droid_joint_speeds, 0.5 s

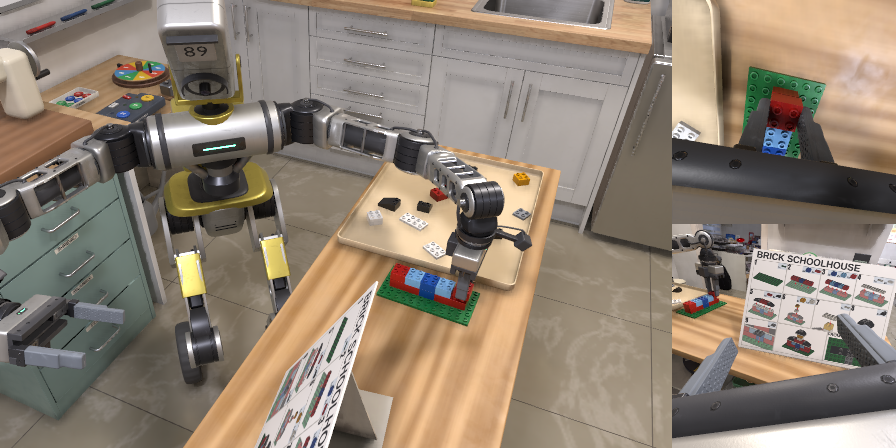R joints 94 46 -87 48 -9 66 -101, 640 -246 213, 40 91 -7, 87 -36 33, 110. L joints 92 41 -73 48 -101 104 52, 567 394 55, 0 0 -100, 72 -70 -1, 31. Torso joints 230. Base. Camera 1235 -91 818, -75 25 -61, 31 95 1

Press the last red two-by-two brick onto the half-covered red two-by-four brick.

[0.00, 0.00, 0.00, 0.00, 0.00, 0.00, 0.00, 0.00, -0.02, 0.02, 0.01, 0.04, 0.01, 0.00, 0.03, 0.99, 0.000, 0.000, 0.000, 0.000]
